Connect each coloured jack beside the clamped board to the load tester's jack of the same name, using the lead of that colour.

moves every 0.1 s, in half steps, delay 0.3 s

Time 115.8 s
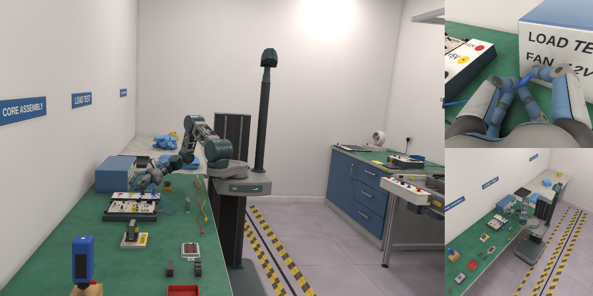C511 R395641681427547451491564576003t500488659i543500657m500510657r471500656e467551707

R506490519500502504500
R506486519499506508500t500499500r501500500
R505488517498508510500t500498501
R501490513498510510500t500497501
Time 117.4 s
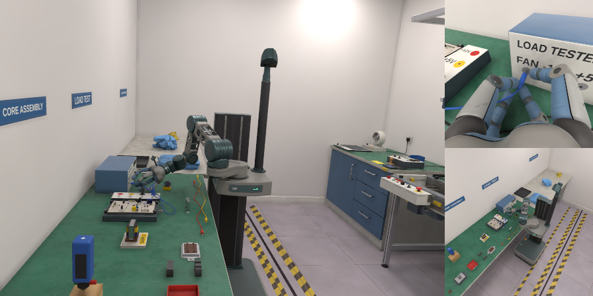C511 R395637686420541456491564577005t500488658i539500657m500512658r472500658e471551709

Ri495500500r505500500
Ri495500500r505500500
Ri495500500r505500500
Ri495500500r505500500
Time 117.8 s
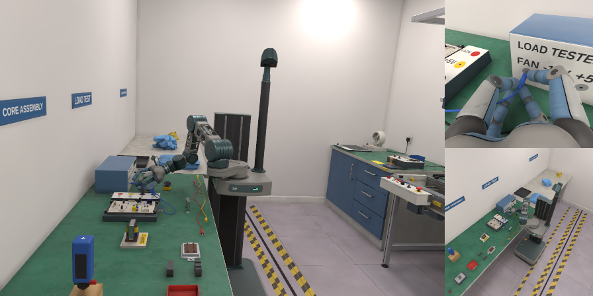C511 R395637686420541456491564577005t500488658i533500657m500512658r478500658e471551709

Ri495500500r506500500
Ri495500500r506500500
Ri495500500r506500499
Ri495500500r506500499
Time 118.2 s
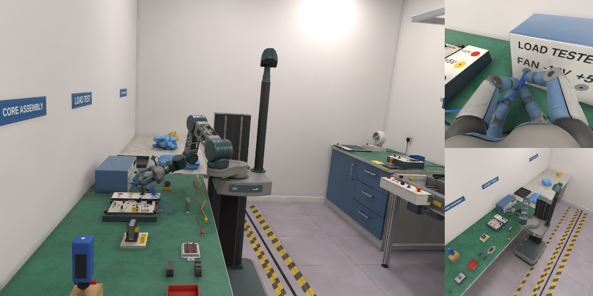C511 R395637686420541456491564576005t500488658i527500657m500512658r483500658e471551709

Ri495500500r506500499
Ri495500500r506500499
Ri500500499m500499499r507500499
Ri501500499r508500498
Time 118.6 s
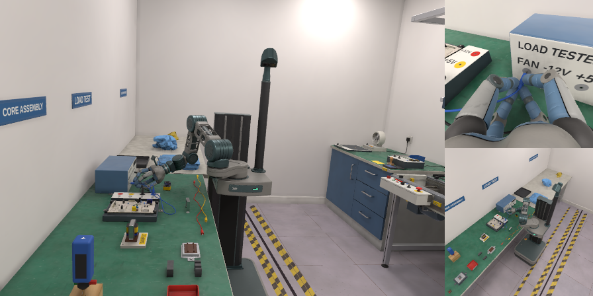C511 R395637686420541456491564576005t500488658i522500657m500512658r488500658e471551709

Rr508500498
Rt500504498i496500499m500495498r506500497
Rt500507496i489500496m500490495r510500494
Rt500510495i485500494m500485492r514500491
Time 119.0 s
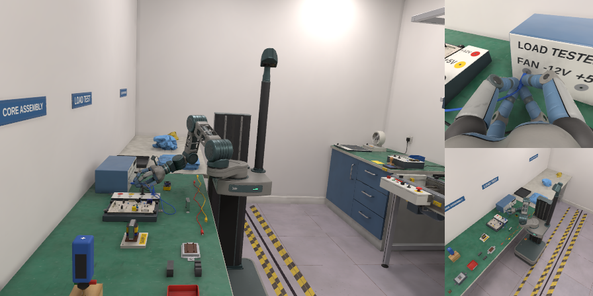C511 R395637686420541456491564576005t500488658i522500657m500512658r491500659e471551709

Rt500507497i488500495m500488494r512500493
Rt500506497
hold
hold
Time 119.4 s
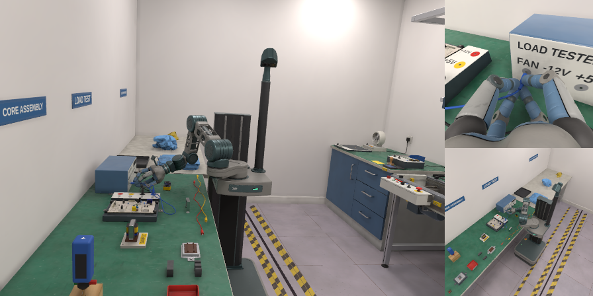C511 R395637686420541456491564577001t500490657i521500657m500511657r494500658e471551709

hold
R499500497500502500500t500512493i480500490m500480488r519500487
R500500496502506501500t500519488i470500482m500470479r530500478
Rt500523484i464500476m500464472r535500471
R497502497t500525482i461500472m500462468r538500466
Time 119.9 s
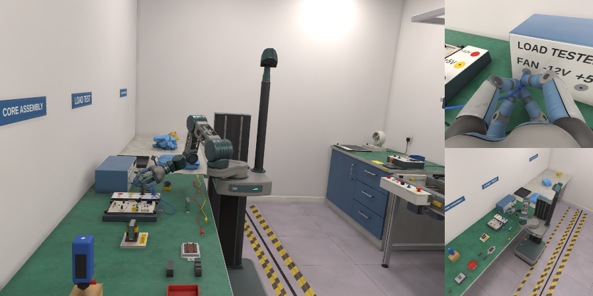C511 R395637686420541456491564576001t500490657i521500657m500511658r493500658e471551709

R494502498t500528479i458500467m500459463r542500461
R491500497t500528478i456500465m500457460r543500458
R489500496
R487502495i457500466
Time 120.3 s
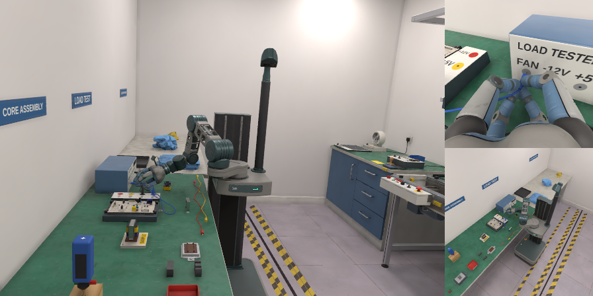C511 R395637686418541459492563577000t500491656i519500656m500510657r494500657e471551708

R485502494t500528479
R483502494
R479502492m500458461r542500459
R479502492r543500459
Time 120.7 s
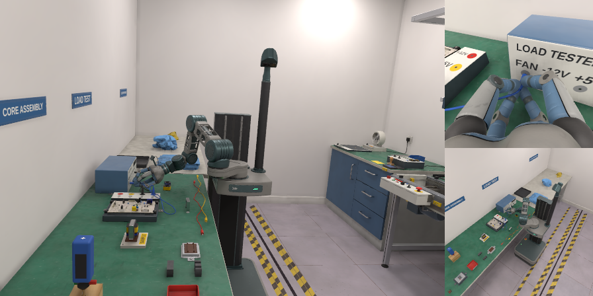C511 R393636685418541459493563577000t500492655i519500656m500509657r494500657e469551708

R479502492m500457461
R477502492
hold
R475502493
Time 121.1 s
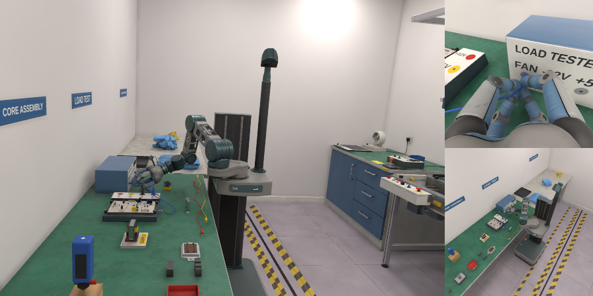C511 R392636685418541459493563577000t500492655i518500656m500510657r494500657e468551707

hold
hold
R485502494
R492500497
